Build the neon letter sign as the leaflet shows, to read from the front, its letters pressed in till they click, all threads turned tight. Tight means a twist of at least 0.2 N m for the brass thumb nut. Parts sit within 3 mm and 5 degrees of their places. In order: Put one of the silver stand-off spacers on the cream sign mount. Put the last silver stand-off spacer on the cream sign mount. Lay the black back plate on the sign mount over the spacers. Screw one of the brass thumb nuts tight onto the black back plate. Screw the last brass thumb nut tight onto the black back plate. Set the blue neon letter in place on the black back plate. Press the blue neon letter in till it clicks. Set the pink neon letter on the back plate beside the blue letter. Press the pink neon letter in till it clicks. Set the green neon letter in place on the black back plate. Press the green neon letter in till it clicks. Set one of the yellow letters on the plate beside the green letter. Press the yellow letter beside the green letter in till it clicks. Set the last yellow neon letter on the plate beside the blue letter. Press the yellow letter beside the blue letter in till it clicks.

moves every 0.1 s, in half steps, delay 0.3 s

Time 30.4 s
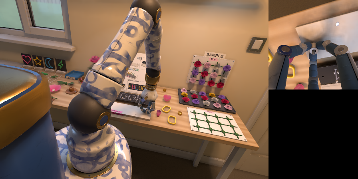C530 R528632423499600499445501583011t500487646i513507646m488507646e508505378

Rt501510496m515494492
Rt501510495
Rt501510495i483491490
Rt501506497i489494494m509496495
Rt500501499i498499499m502499499
R500498500t500499500i501500500m499500500
R500496500t500499500i501501500m499501500
R500490500t500498500i501501500m499501500
R499476498t500497500i502501500m498501500
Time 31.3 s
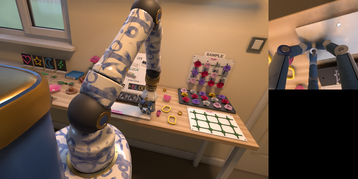C530 R528633423499600499445500583013t500486646i514508646m487507646e508505378

R497462499502502499500t500492500i506504500m494504500
R497444502503506498500t500487500i511506500m489506500
R491434505509512495500t500483500i514508500m485509500
R480438509520518491500t500482500i516509500m484509500
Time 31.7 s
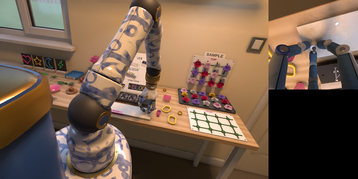C530 R528629423499600499445500583018t500483646i516509646m485508646e508504377

R468450516532524487500t500482500i517510500m483510500
R455460518543528487500t500482500i517510500m484510500
R449468519545530491500t500483500i517510500m484510500
R446476519543530499500t500483500i516509500m484509500
